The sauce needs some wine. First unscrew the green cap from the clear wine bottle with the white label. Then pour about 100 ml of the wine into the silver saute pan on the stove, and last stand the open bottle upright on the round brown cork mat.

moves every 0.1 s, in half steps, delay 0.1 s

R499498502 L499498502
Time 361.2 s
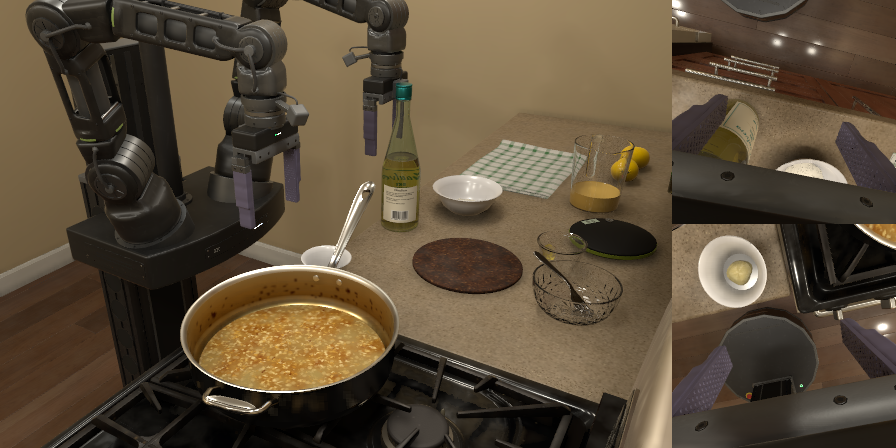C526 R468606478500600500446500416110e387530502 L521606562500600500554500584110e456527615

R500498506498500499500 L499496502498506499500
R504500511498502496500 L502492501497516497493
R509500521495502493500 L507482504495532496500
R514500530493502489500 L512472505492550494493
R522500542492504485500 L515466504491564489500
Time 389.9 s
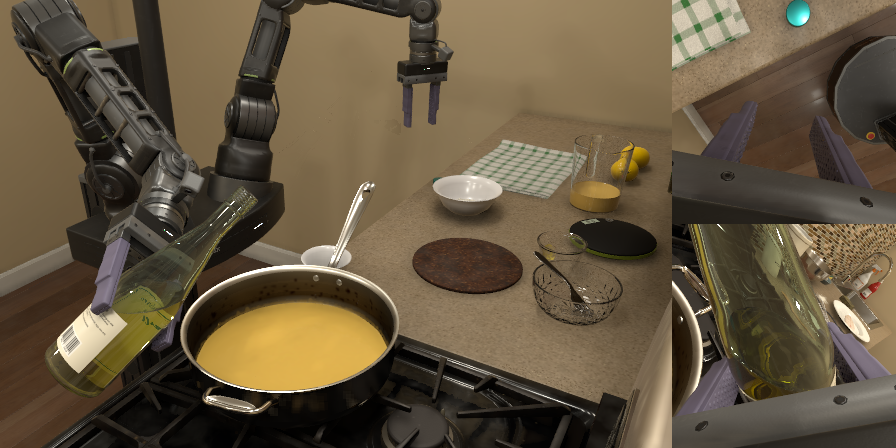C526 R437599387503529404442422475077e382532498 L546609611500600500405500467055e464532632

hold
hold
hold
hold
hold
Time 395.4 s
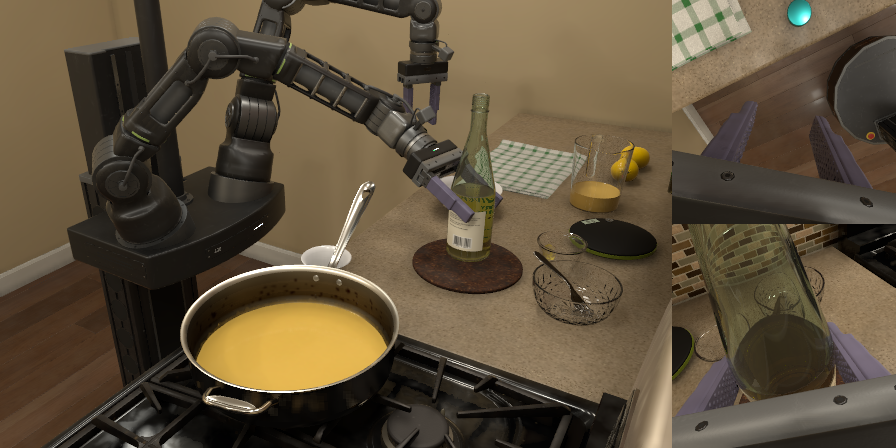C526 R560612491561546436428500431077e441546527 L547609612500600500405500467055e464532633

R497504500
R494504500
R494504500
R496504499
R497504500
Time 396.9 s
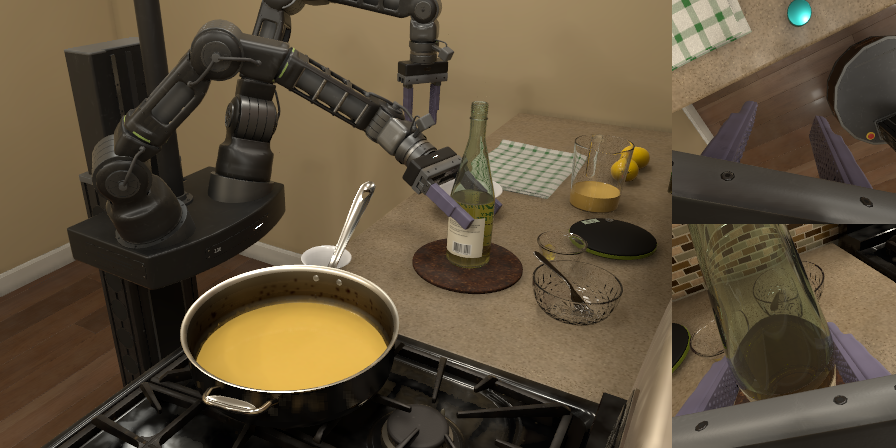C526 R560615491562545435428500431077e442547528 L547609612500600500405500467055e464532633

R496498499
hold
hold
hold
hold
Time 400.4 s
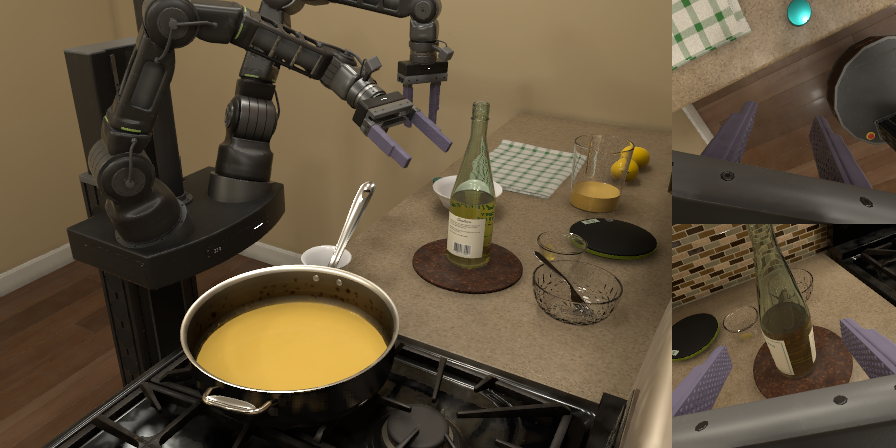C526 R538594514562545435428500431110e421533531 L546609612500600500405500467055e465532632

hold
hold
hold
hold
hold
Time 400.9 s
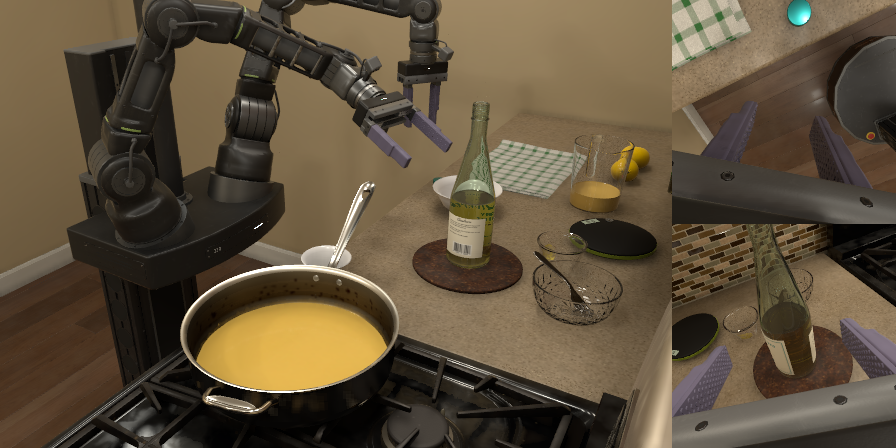C526 R538594514562545435428500431110e421533531 L546609612500600500405500467055e465532632

done
